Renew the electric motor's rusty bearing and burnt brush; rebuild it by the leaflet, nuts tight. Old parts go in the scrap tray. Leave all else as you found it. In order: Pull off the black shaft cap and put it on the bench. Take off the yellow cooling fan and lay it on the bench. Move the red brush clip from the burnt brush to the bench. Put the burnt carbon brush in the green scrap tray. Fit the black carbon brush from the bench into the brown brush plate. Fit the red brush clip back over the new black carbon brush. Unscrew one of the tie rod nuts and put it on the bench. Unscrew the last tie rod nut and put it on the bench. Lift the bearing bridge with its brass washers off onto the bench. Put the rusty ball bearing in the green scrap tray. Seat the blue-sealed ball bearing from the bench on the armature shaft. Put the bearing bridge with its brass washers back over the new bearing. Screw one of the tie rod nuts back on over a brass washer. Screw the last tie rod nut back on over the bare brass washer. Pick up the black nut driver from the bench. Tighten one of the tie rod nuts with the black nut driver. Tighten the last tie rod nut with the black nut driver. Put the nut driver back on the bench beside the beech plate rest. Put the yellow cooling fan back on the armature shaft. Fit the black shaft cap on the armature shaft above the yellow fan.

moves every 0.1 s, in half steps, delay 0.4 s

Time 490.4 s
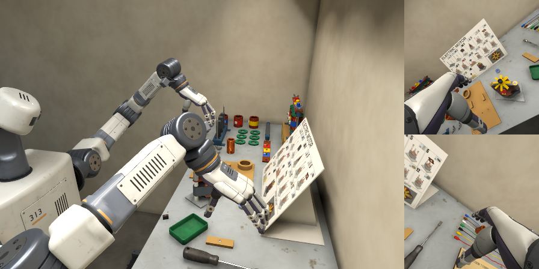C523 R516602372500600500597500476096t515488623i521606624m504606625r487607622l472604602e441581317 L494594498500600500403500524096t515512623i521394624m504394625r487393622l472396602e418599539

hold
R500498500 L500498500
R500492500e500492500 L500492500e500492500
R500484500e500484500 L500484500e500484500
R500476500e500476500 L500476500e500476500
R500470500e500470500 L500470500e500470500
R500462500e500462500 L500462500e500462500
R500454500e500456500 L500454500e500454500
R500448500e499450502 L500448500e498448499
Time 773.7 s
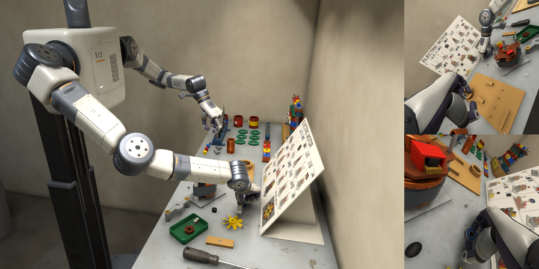C523 R537664458504600496548501588019t517519607i518562608m507544574r490540566l479539560e453586416 L510618531500600500428500569010t517471606i517435608m506456574r490460566l478461559e445575615

Ri502490496m500500497r500500497
Rm500500497r500500497
Rt499505497m500500497r500500497l500500498
hold
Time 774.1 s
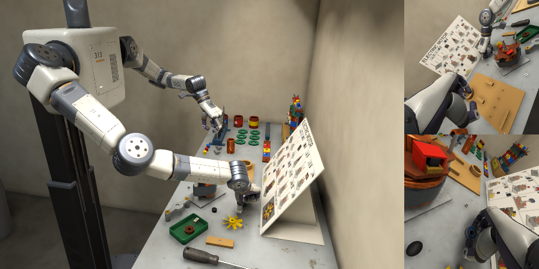C523 R537663457504600496548501588016t517524607i517565608m507544570r490540562l479539556e453586416 L509618531500600500428500569010t517471606i517435608m506456574r490460566l478461559e445575615

Rm500500497r500501498l500501498
hold
R500502500m500500497r499501498
R500490500
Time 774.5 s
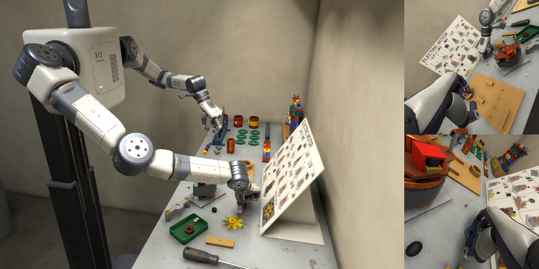C523 R537663457504600496548501588016t517524607i518565608m507544566r491540559l479539553e453586416 L510618531500600500428500569010t517471606i517435608m506456574r490460566l478461559e445575615

R500474500500502500500m500501498r499501499l500501499
R499450502500506500500
R492432505500512500500e491482445
R478414513500520500500r500502499l500501499e481480431
R459404523499530502500e471486429
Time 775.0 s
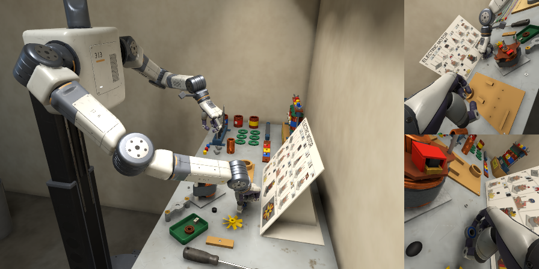C523 R537662457504600496548502588016t517524607i518565608m507544563r490541557l479540552e453586414 L510618531500600500428500569010t517471606i517435608m506456574r490460566l478461560e445575615

R438404534499544502500e456512447
R422410541499556502500e450526468
R417420543499560502500
R420430542499558502500
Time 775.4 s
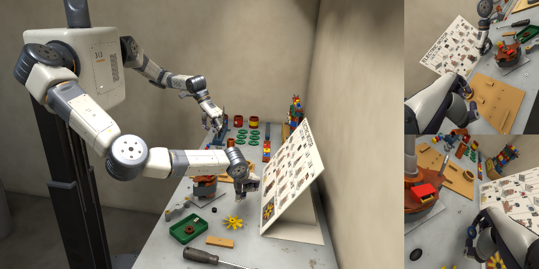C523 R534648459504600495557502582016t517524607i518565609m507545562r490542556l478541551e449582401 L510618531500600500428500569010t517471606i517435608m506456574r490460566l478461559e445575615

R426446538499550502500
R435452535500542500500
R444460530500532500500
R457470524499520502500
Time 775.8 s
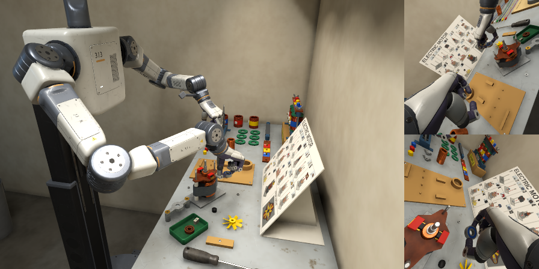C523 R519630467501600493583503556016t517524607i518565609m507545562r490543556l478542551e440588397 L510618531500600500428500569010t517471606i517435608m506456574r490460566l478461560e445575615

R471490515499510502500
R486506508499504502500
hold
hold
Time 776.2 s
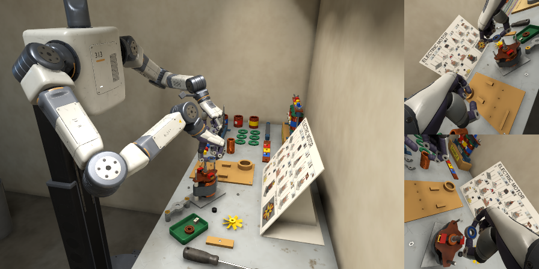C523 R506621473500600494595502531016t517524607i518565609m507545562r490543556l478542551e438592401 L510618531500600500428500569010t517471606i517435608m506456574r490460566l478461560e445575615

R500502500
hold
hold
hold
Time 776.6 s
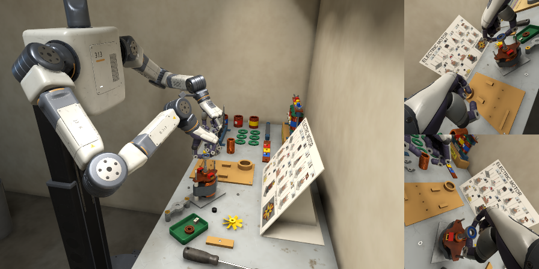C523 R503621474499600493596503528016t517524607i518565609m507545562r490543556l478542551e438593402 L510618531500600500428500569010t517471606i517435608m506456574r490460566l478461560e445575615

R502506501498500495500
R503512499495500490500
R500518500498500489500
R498518499500500489500
R496518499501500492500
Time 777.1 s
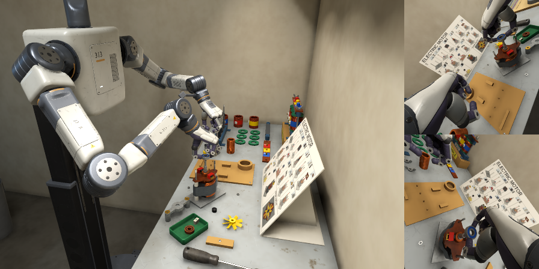C523 R503622474500600493596502528016t517524607i518565609m507545562r490543556l478542551e437593402 L510618531500600500428500569010t517471606i517435608m506456574r490460566l478461559e445575615

R496516499501500492500
R498514499504500489500
R498512499506500485500
R496510499502500488500
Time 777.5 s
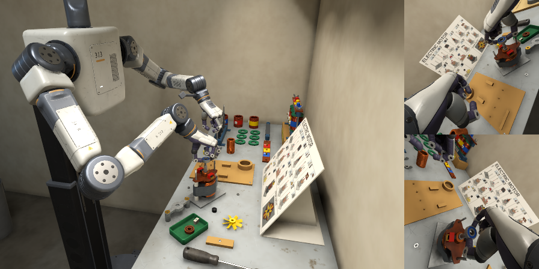C523 R503625474507599492596496528016t517524607i518565609m507545562r490543556l478542551e434595401 L510618531500600500428500569010t517471606i517435608m506456574r490460566l478461559e445575615

R496508499
R500506500
R502506501
R504504501
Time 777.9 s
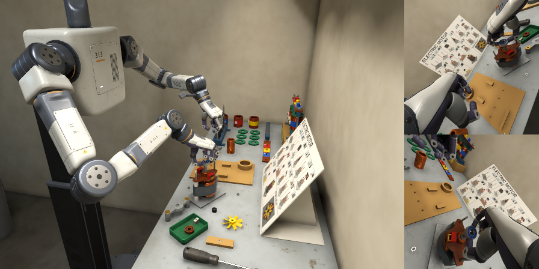C523 R503628474515599494595487528016t517524607i518565609m507545562r490543556l478542551e430597399 L510618531500600500428500569010t517471606i517435608m506456574r490460566l478461559e445575615

R504502501
R504502501500500506500
R504504501498500512500
R504504500496500516500
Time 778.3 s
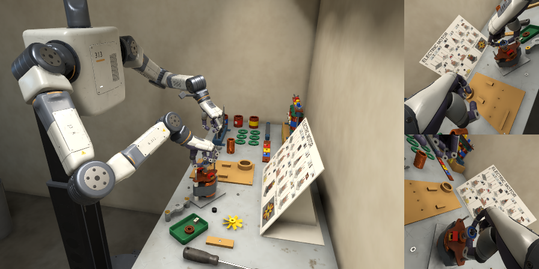C523 R503629474516599494595486528016t517524607i518565609m507545562r490543556l478542551e429597399 L510618531500600500428500569010t517471606i517435608m506456574r490460566l478461560e445575615

R504504501495500518500
R502506501t498504497i502489495
R500506500
R498506499
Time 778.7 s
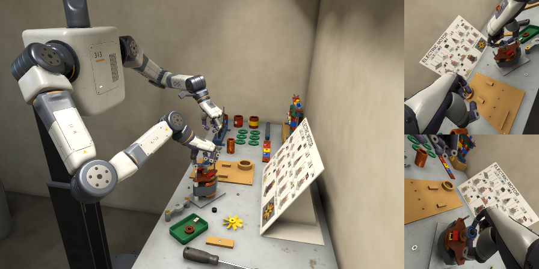C523 R503629474509599493596493528016t517524607i518565608m507545562r490543556l478542551e432596401 L510618531500600500428500569010t517471606i517435608m506456574r490460566l478461559e445575615

hold
hold
R502500501
hold
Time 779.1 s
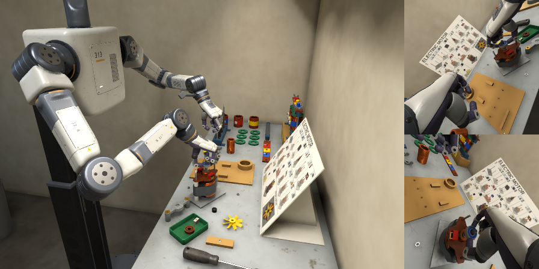C523 R503629474504600491596498528016t517524607i518565609m507545562r490543556l478542551e434596402 L509618531500600500428500569010t517471606i517435608m506456574r490460566l478461559e445575615

hold
hold
Ri501490496
Rt499501499i500496498
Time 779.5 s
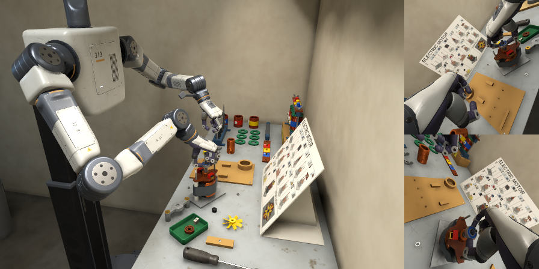C523 R504629474504600491596498528016t516524607i518565609m507545562r490543556l478542551e434596402 L510618531500600500428500569010t517471606i517435608m506456574r490460566l478461559e445575615

Rt500499500i500501500
Rt500497500i500503500
Rt500495500i500505500
Rt498490501i498512499m500499504r500499504l500499503
Rt499493500i498509499m500498507
Rt501498499m500498508r500498507l501498506
Rt501502499m500499507l500499504
R500492500m500500505r500501503l500500503
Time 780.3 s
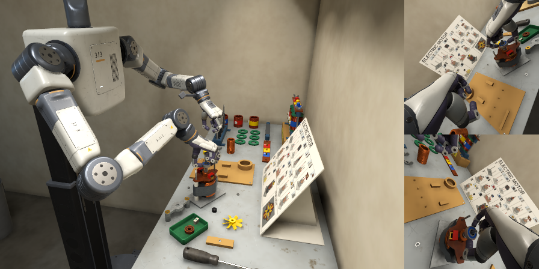C523 R504629474504600491596498528023t516520607i518569609m507545562r490543556l478542551e434596402 L510618531500600500428500569010t517471606i517435608m506456574r490460566l478461560e445575615

R500482500i500499500r500500502l500500502
R500468500r500500502
R500458500r500499502
R500460500l501500501
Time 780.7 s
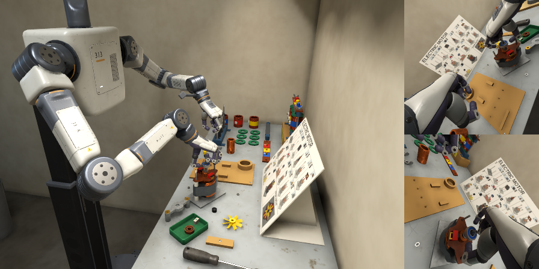C523 R504629474504600491596498528029t516516607i516577608m507543572r490541563l478540557e434596402 L510618531500600500428500569010t517471606i517435608m506456574r490460566l478461559e445575615

R500470500
R500484500
Rl500499501
hold
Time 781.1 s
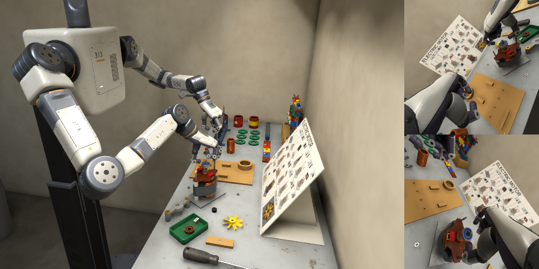C523 R504623474504600491596498528028t516517607i516576608m507543574r490541565l478540558e436594402 L510618531500600500428500569010t517471606i517435608m506456574r490460566l478461559e445575615

hold
Ri500501501m499500501
Rt502497506i500506508m499501509
Rt502489514i502516515m498507528
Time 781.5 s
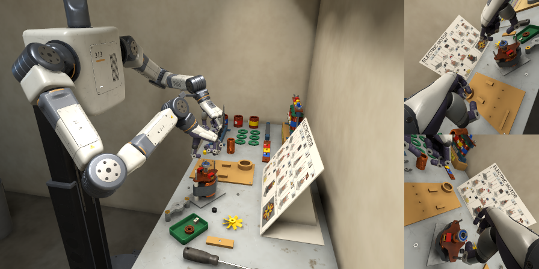C523 R504620474504600491596498528028t516517607i516576608m507543574r490540566l479539560e437594402 L510618531500600500428500569010t517471606i517435608m506456574r490460566l478461560e445575615

Rt502479516i504524515m499533546
Rt498475509i505522507m499557540
Rt499483503i506511501m501554522
Rt498492500i504503499m503533504
Rt499497499m502513499
